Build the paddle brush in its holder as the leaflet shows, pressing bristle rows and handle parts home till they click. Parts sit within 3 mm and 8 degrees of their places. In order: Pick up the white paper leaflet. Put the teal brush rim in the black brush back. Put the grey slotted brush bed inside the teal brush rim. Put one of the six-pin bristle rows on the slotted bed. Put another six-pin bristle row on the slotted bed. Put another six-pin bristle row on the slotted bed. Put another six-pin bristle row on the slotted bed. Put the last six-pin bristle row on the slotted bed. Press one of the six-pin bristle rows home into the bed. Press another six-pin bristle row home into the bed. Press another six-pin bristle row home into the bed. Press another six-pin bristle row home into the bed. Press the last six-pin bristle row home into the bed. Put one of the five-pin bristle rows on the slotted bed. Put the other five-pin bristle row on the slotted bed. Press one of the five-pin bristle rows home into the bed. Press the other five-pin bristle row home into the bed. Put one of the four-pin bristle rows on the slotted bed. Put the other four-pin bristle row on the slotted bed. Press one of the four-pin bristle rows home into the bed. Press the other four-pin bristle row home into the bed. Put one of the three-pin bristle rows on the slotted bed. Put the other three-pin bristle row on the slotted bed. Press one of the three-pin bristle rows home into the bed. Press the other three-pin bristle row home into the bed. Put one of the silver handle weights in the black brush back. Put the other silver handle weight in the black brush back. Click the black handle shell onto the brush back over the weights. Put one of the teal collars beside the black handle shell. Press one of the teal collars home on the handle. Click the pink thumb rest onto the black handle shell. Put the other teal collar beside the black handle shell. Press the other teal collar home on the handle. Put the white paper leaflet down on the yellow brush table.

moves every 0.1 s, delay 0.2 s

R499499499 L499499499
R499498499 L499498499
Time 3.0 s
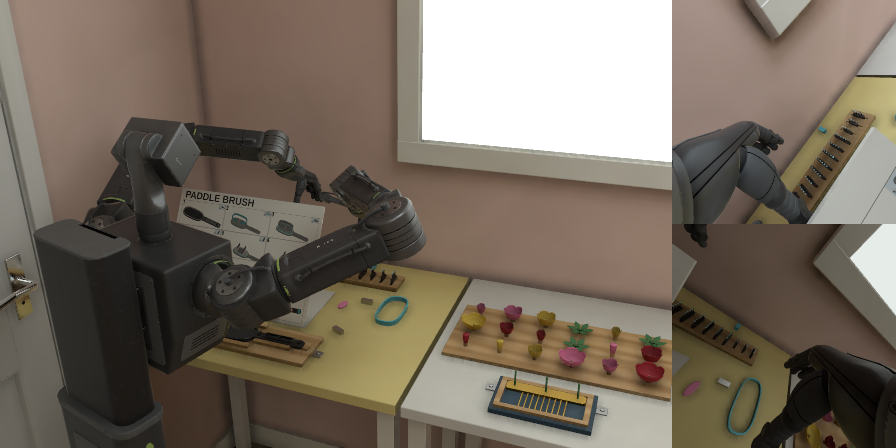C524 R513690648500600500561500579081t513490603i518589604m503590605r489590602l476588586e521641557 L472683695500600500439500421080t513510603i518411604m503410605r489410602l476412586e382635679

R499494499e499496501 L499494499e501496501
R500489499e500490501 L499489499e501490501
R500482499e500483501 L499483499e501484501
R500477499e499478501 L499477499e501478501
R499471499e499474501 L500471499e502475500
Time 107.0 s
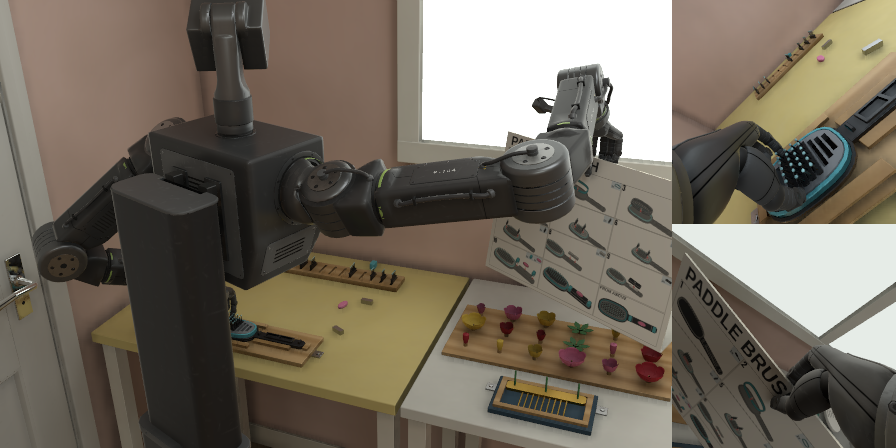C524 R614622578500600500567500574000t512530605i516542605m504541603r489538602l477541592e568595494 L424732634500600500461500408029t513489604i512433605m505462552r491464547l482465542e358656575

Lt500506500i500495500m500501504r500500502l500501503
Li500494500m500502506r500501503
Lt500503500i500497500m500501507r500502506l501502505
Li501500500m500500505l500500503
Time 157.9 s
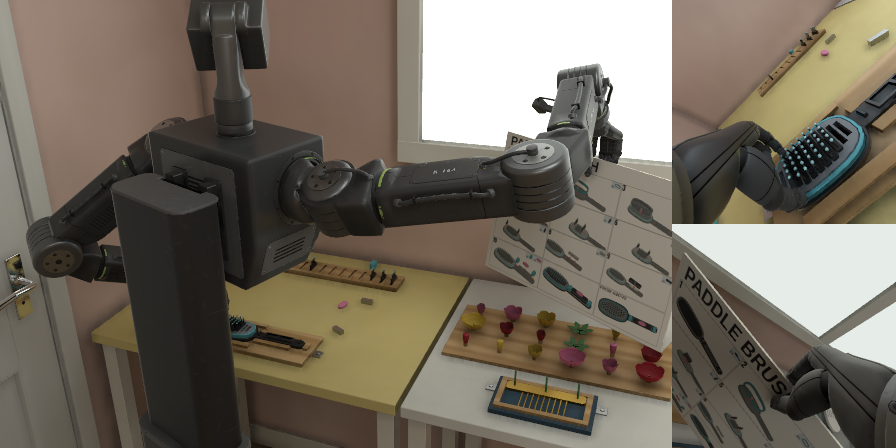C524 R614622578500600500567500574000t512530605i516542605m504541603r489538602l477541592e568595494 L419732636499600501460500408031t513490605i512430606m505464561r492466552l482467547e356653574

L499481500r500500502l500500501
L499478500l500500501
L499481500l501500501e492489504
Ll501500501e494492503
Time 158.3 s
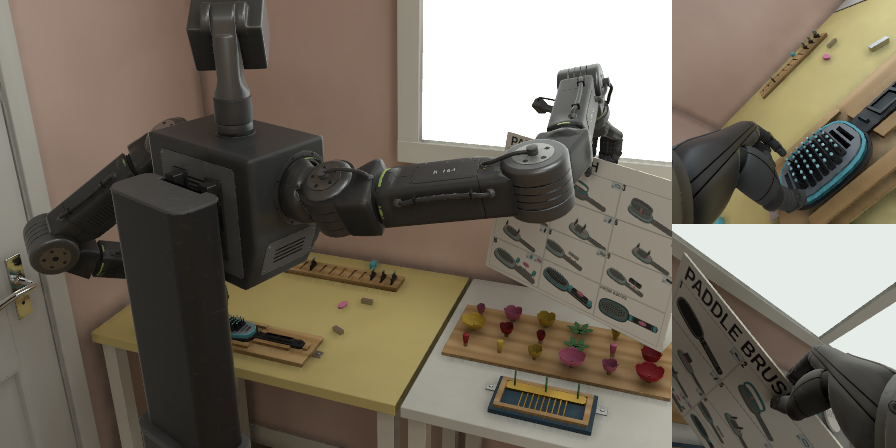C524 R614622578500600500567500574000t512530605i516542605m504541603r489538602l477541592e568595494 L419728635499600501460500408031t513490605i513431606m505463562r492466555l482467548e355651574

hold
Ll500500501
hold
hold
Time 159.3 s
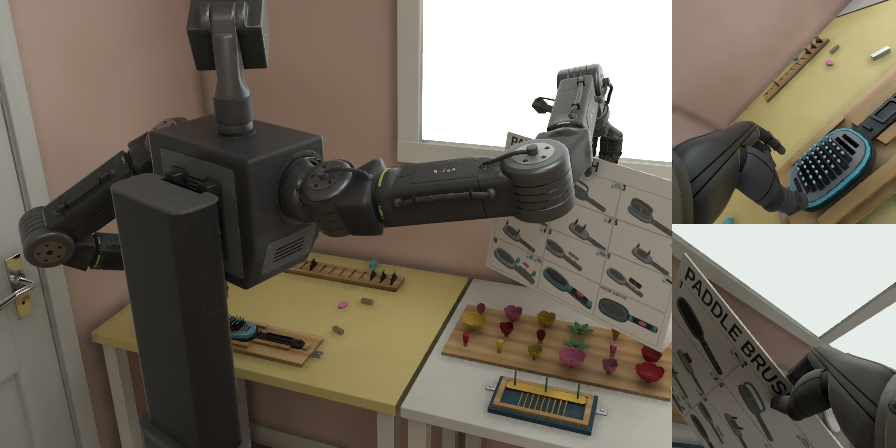C524 R614622578500600500567500574000t512530605i516542605m504541603r489538602l477541592e568595494 L419723636499600501460500408039t513496605i513424606m505463562r492466556l482467550e353648575

hold
hold
hold
L501501503t500491500i500505501
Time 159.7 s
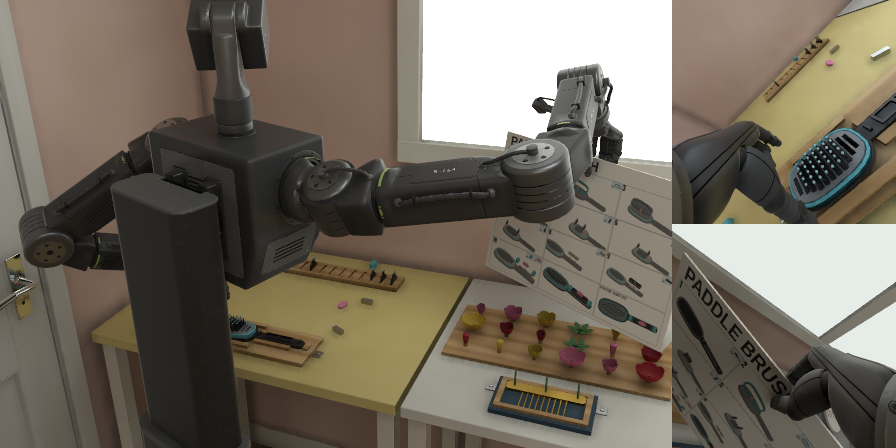C524 R614622578500600500567500574000t512530605i516542605m504541603r489538602l477541592e568595494 L419723636499600501460500408060t513510603i513411604m505463562r492466556l482467550e353648575

L503502507t500487496i500510498
L505504511500499499500t500484489i500511495
L505504512t500488488i500512488
L505505513500498499500t500494494i500509492
L505504512t500497500i500503500m500500499r500500499l500500499
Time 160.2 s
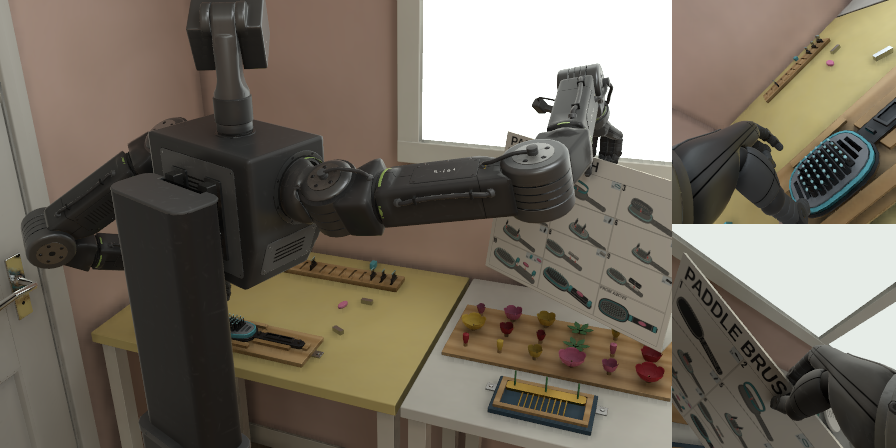C524 R614622578500600500567500574000t512530605i516542605m504541603r489538602l477541592e568595494 L420724637499600501460500408041t513497599i513422602m505463562r492466556l482467550e354650577

Lt500500499i500500498m500501500r500501500l501500500
L501501504t500499498i500499499m500501500
Lt500497499i500504498m500500499r500500499l500500499
Lt500500499i500500498m500499500r500499500l499500500
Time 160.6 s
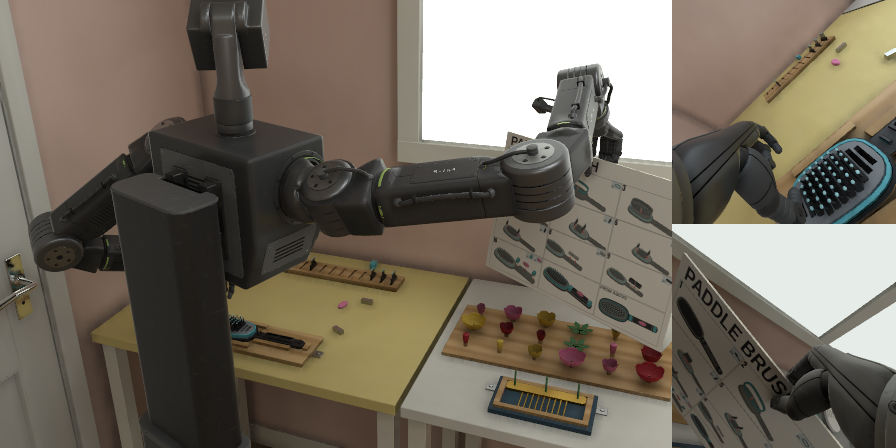C524 R614622578500600500567500574000t512530605i516542605m504541603r489538602l477541592e568595494 L422725641500600501462500408031t513490593i513429596m505463562r492466555l482467550e355653580

Lt500501500i500500499
Lt500497499i500503499m500500499r500500499l500500499
Lt500500499i500500499m500500501r500501500l501500500
Lt500498500i501503498m500501500r500500499
Lt500501500i500499499m500500501r500500501
Lt500498499i500501499
Lt500501499i500499500
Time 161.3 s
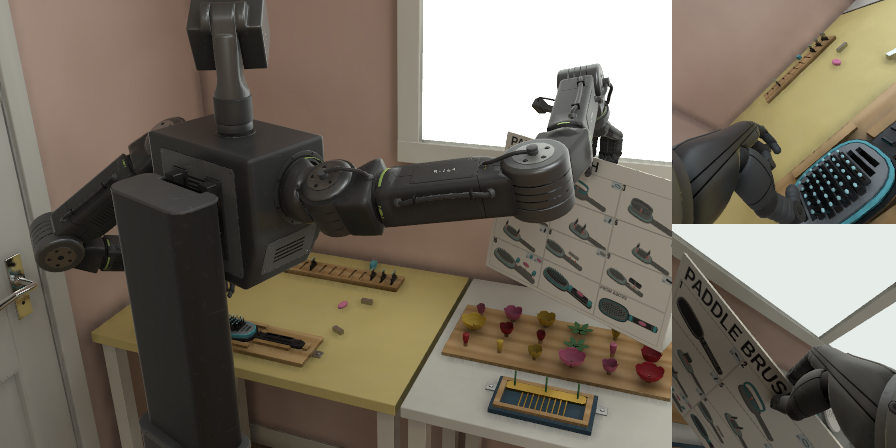C524 R614622578500600500567500574000t512530605i516542605m504541603r489538602l477541592e568595494 L422725642500600501462500408027t513487591i513433591m505463562r492466555l482467550e355653580

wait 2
L499507500
L499513500499500499500
L500515500
L499512500
L499509499
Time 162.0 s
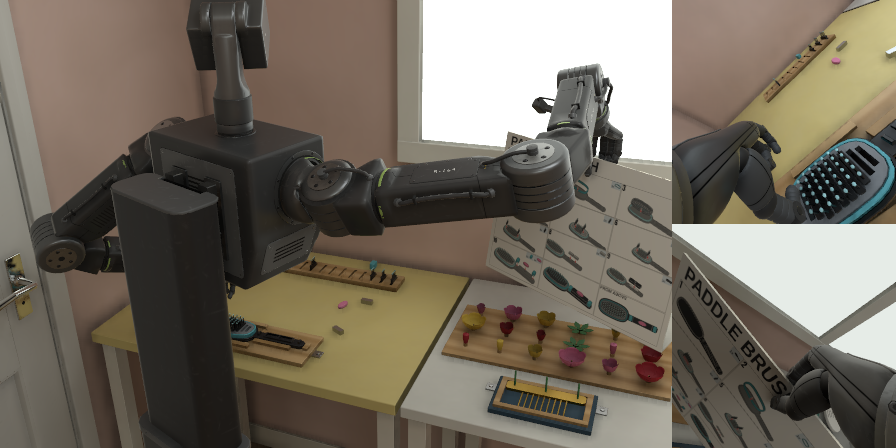C524 R614622578500600500567500574000t512530605i516542605m504541603r489538602l477541592e568595494 L422727642500600500462500408028t513489590i513432592m505463563r492466555l482467550e356654580

L499507499
L499506499
L498507500
L498507500
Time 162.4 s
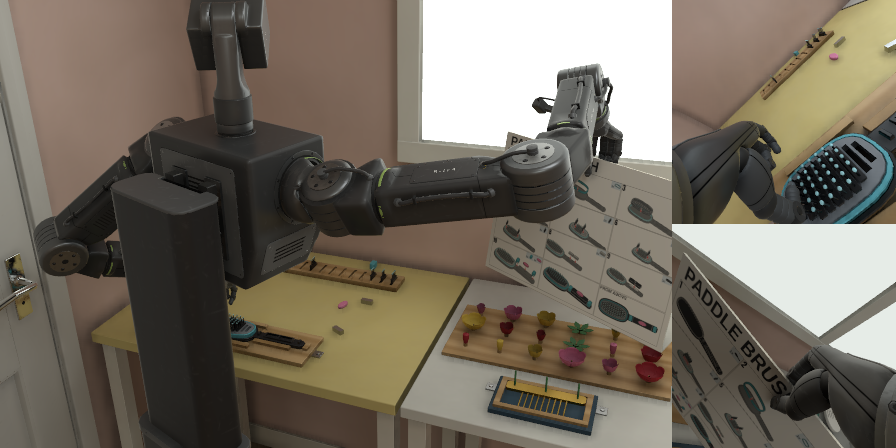C524 R614622578500600500567500574000t512530605i516542605m504541603r489538602l477541592e568595494 L422730642501600500462500408028t513489590i513432592m505463563r492466555l482467550e357656580

hold
Lt501502501
hold
hold
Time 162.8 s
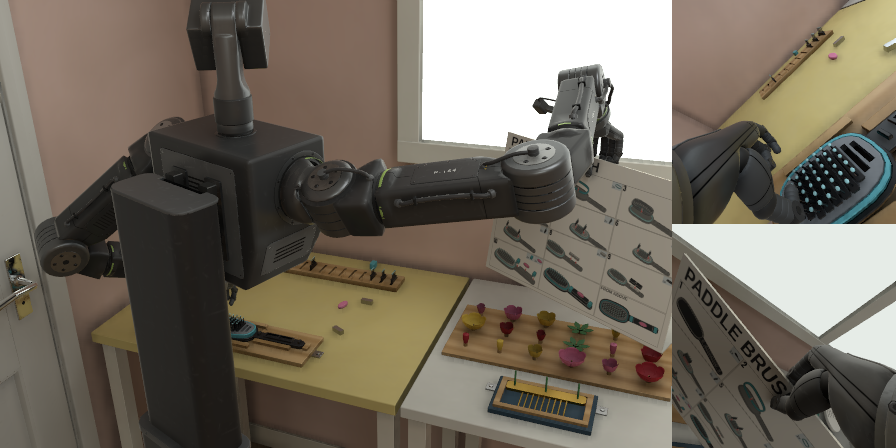C524 R614622577500600500567500574000t512530605i516542605m504541603r489538602l477541592e568595494 L423731641500600499462500408027t512488590i513432592m505463563r492466555l482467550e357656580

L498501500
L498497500
L498494500t500502501
L500492499t500502500
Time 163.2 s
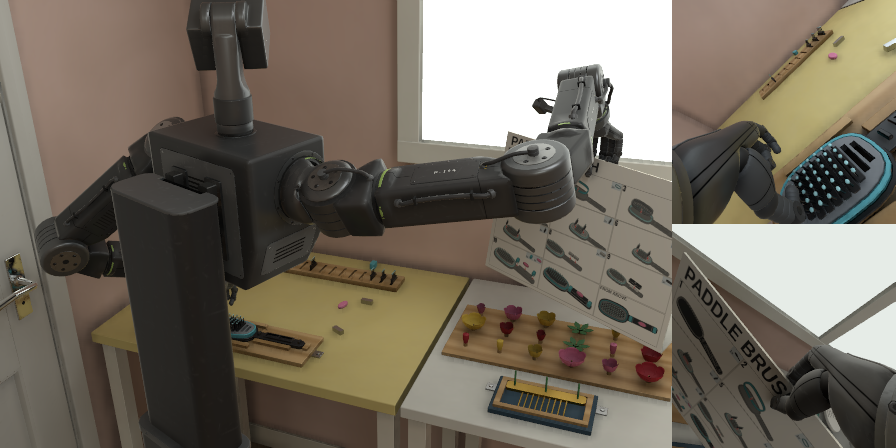C524 R614622577500600500567500574000t512530605i516542605m504541603r489538602l477541592e568595494 L423731642500600499462499408028t513488591i513432592m505463563r492466555l482467550e357656581

L508493496t500500499e501502499
L516496492
L523499489t500499500
L526499488
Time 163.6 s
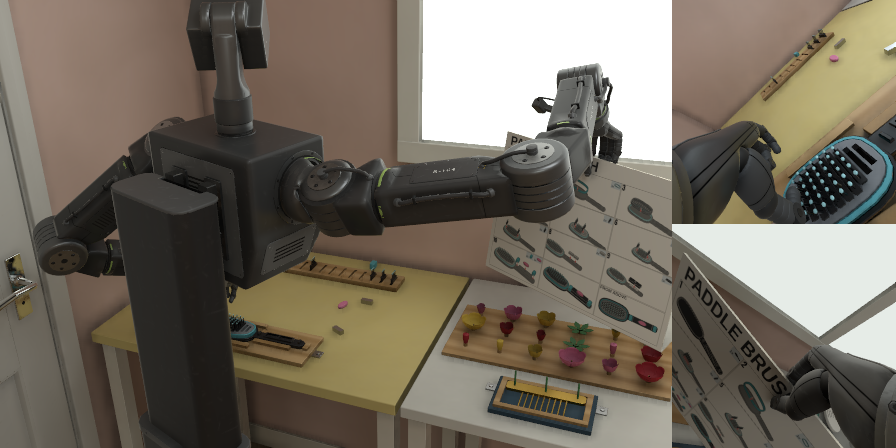C524 R614622578500600500567500574000t512530605i516542605m504541603r489538602l477541592e568595494 L423729641501600500462500408030t513490591i513432592m505463563r492466555l482467550e357655580

L527500488
L525500489
L518503492
L510505495
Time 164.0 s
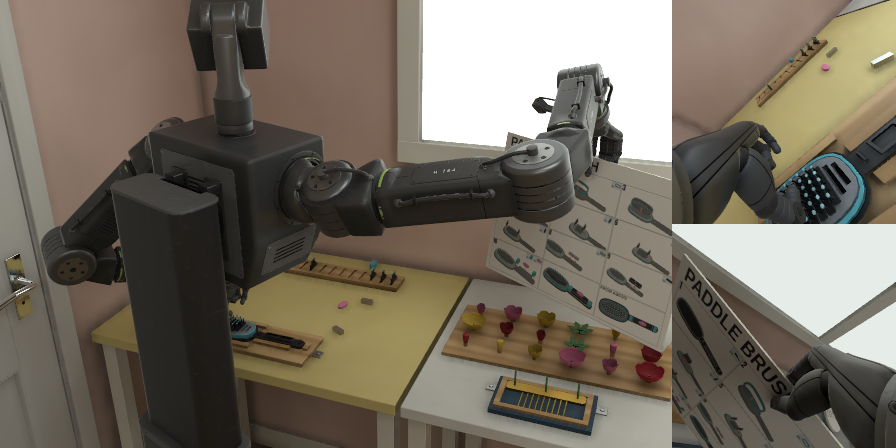C524 R614622578500600500567500574000t512530605i516542605m504541603r489538602l477541592e568595494 L431728638500600500462500408029t513489591i513432592m505463563r492466555l482467550e361660578

L503507498
L500507499
L499507500
L498507500
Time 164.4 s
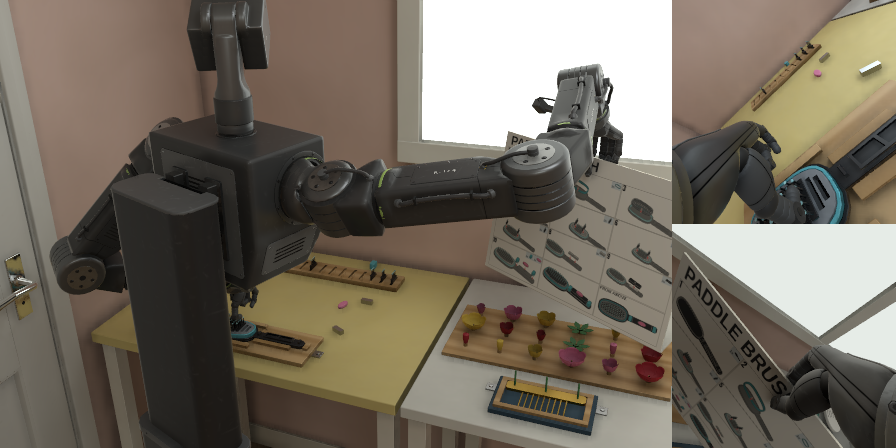C524 R614622578500600500567500574000t512530605i516542605m504541603r489538602l477541592e568595494 L436730636500600500462500408029t513489591i513432592m505463563r492466555l482467550e365664576

L498507500t500501500
hold
hold
L497501500
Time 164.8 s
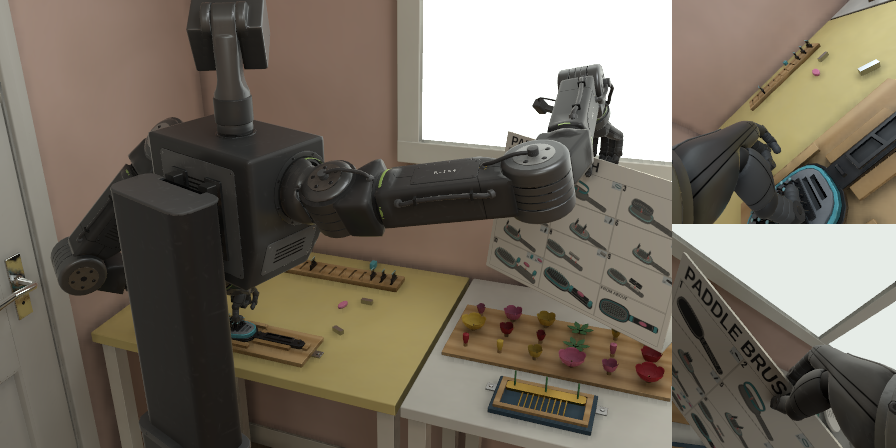C524 R614622577500600500567500574000t512530605i516542605m504541603r489538602l477541592e568595494 L437731636500600499462500408027t512488590i513432592m505463563r492466555l482467550e366665576

L498496500
L498493500t502502501
L498490500
L498482500t500501500
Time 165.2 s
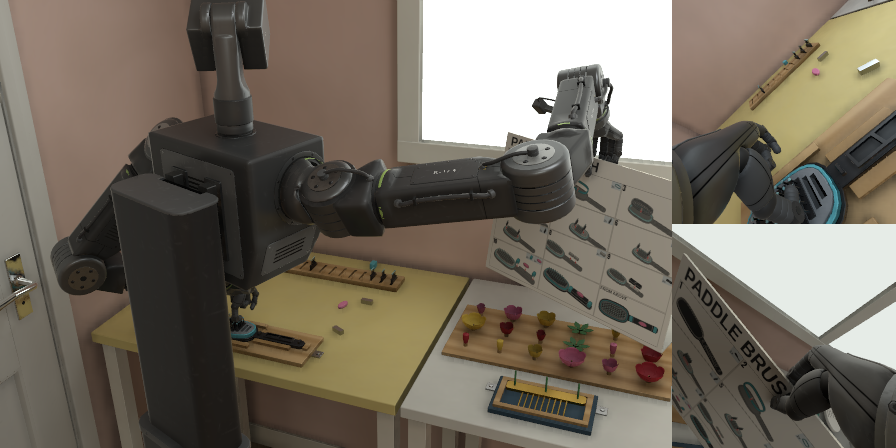C524 R614622578500600500567500574000t512530605i516542605m504541603r489538602l477541592e568595494 L436731636500600499462499408028t512488590i513432592m505463563r492466555l482467550e365664577

L498477499t500499500e492493505
L499480500
L499488500t500499500
hold
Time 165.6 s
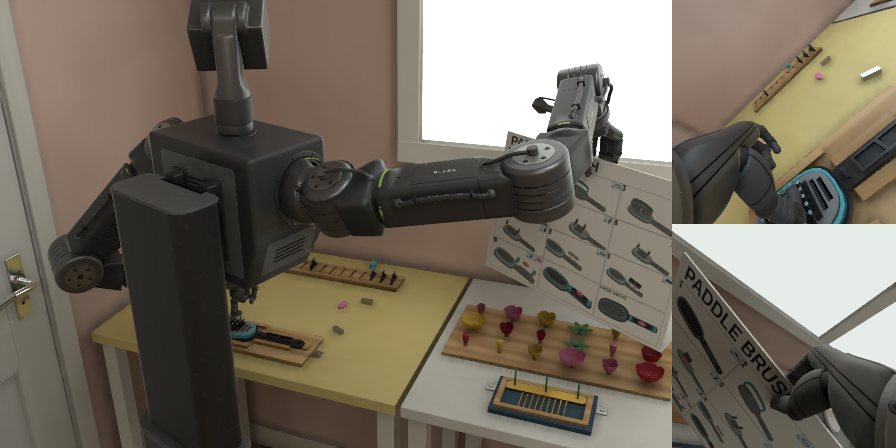C524 R614622578500600500567500574000t512530605i516542605m504541603r489538602l477541592e568595494 L436726636500600500462500408029t513490591i513432592m505463563r492466555l482467550e364663576

hold
hold
hold
Li500500501
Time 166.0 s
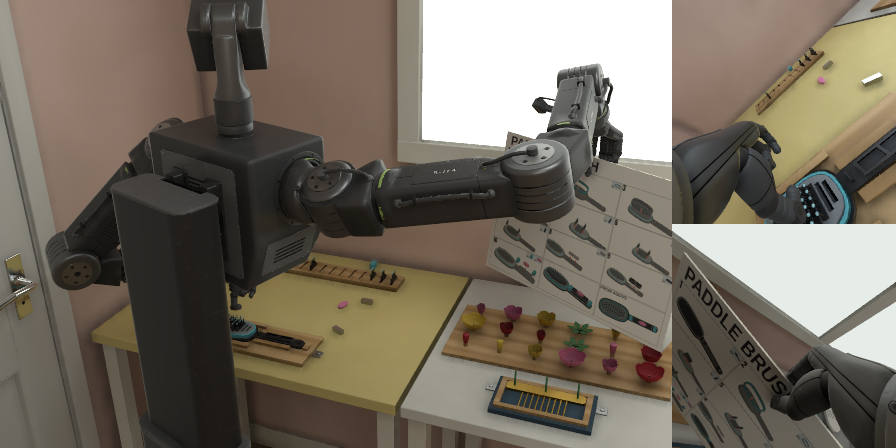C524 R614622578500600500567500574000t512530605i516542605m504541603r489538602l477541592e568595494 L436723636500600500462500408028t513489591i513432592m505463563r492466555l482467550e363662577

Lt501504506i499495508
Lt502511512i499487512
Lt500517512i500483510
Lt499516506
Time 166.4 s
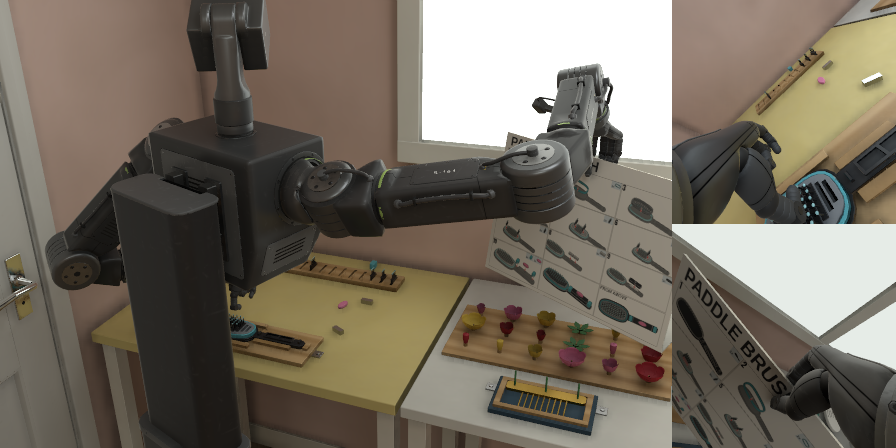C524 R614622578500600500567500574000t512530605i516542605m504541603r489538602l477541592e568596494 L436723636500600500462500408030t514490592i513430595m505463563r492466555l482467550e363662577

Lt500510501
Lt499504499i500498499
Lt499502499
hold
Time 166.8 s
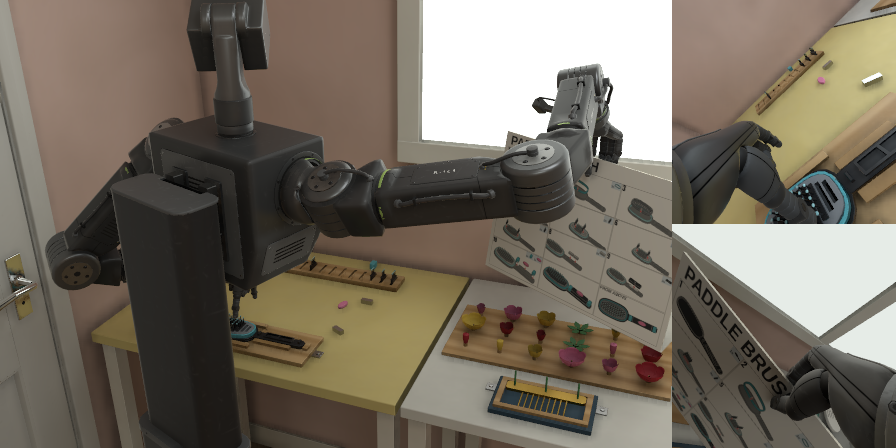C524 R614622578500600500567500574000t512530605i516542605m504541603r489538602l477541592e568596494 L436723636500600500462500408057t514508604i513413604m505463563r492466555l482467550e363662577

hold
hold
hold
L512500508t500493502i500511502
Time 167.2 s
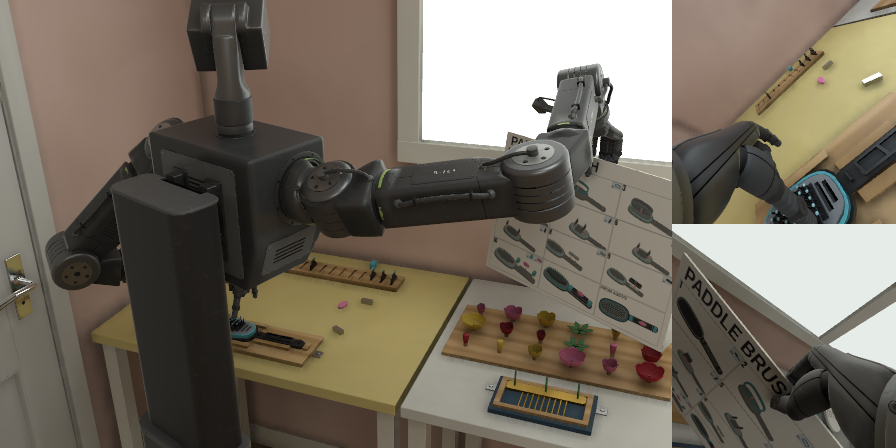C524 R614622578500600500567500574000t512530605i516542605m504541603r489538602l477541592e568596494 L436723636500600500462500408060t513510603i513411603m505463563r492466555l482467550e363662577

L526500517500500499500t500488502i500517502
L542500527499500497500t500488501i500516501
L553500533i500512500
L559500536498500496500t500495499i500505500
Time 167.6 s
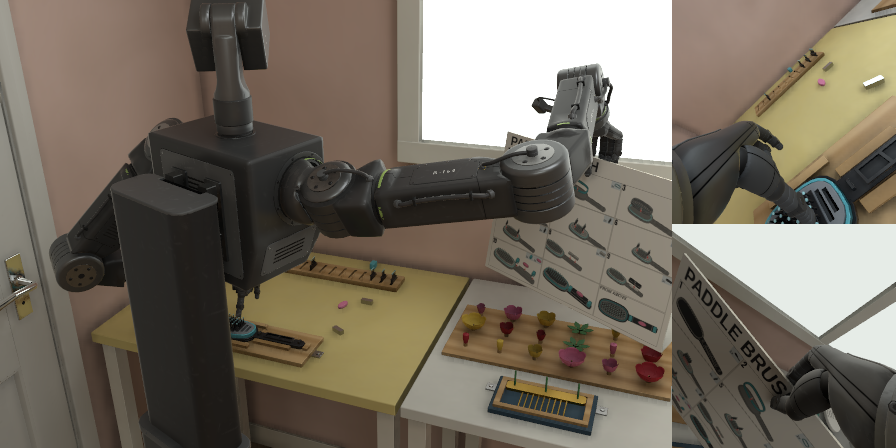C524 R614622578501600500567500574000t512530605i516542605m504541603r489538602l477541592e568595494 L439723638501600500462500408050t513505604i512422605m505463563r492466555l482467550e365665580

L561499538498500496500t499495499i500503500
L561498538498500496500t499498500e556526541
L561498538499500496500t500498500i501507500m500500499r500500499e557520540
L561498538499500496500t500501500i500501500m500500499r499500500
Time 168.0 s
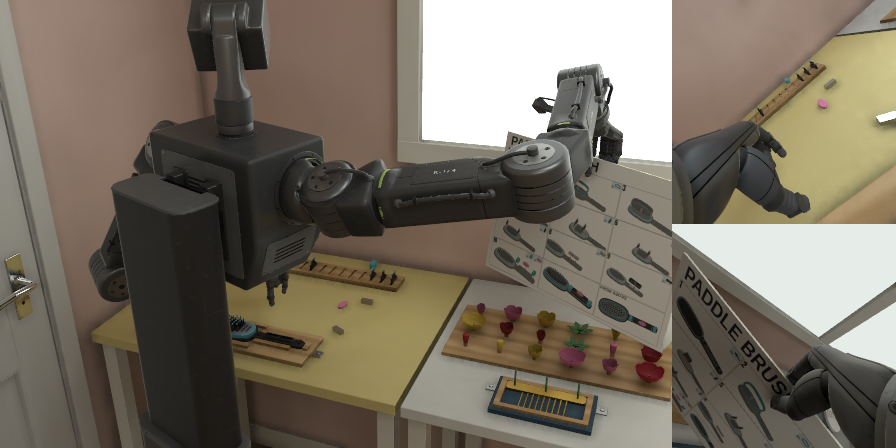C524 R614622578500600500567500574000t512530605i516542605m504541603r489538602l477541592e568596494 L458723649504600498462500408034t513495605i513432605m505463563r492466556l482467550e381677591

L561499538499500495500t500498500i500499500m500501500
L561499538499500495500t500497500m500500501
L561499538499500496500
L561499538499500496500t500497500r501500500
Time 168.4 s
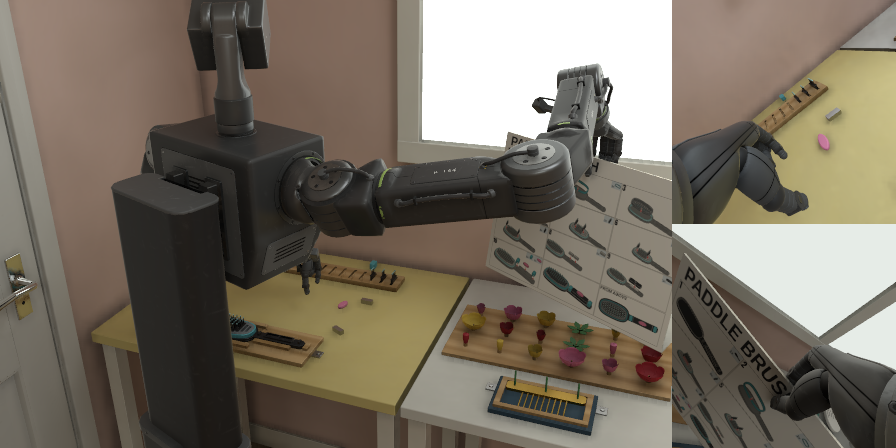C524 R614622578501600500567500574000t512530605i516542605m504541603r489538602l477541592e568595493 L478723662508600496462499408032t512494605i513435605m505463562r491466555l482467550e400683604

L562499537499500496500t500499500i500502500e559488538
L562499537499500495500t500494499i500508499m500500498r500500499l500500499e556481543
L561499538499500495500t500500499i500501500m500500499r499500500l500500501e554473546
L559499538499500495500t500499500i500497500r500500501l500500501e558468540
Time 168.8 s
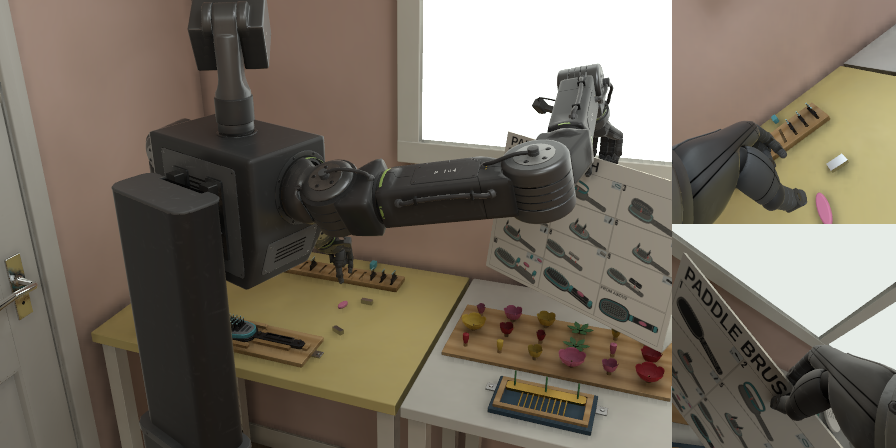C524 R614622578501600500567500574000t512530605i516542605m504541603r489538602l477541592e568595493 L499723674512599494462499408029t513490605i513434605m505463563r492466555l482467550e420683615

L556501537m500500501r500500501e563463532
L544508529500500497500
L530515519500500497500i500499500
L515515509
